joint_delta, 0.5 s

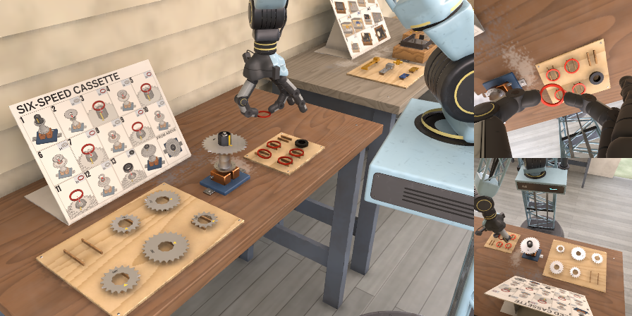R joints -25 35 -47 126 43 38 70, 554 -121 131, -1 1 -100, -55 -84 -1, 35, tips 0 -31 158, 30 113 166, 0 27 160, -30 113 166. Torso joints 549. Camera 19 995 693, 42 -76 -50, -87 -49 0

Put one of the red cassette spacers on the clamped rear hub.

R384463514471411544520496t500502499i500501500m500499499r500501500
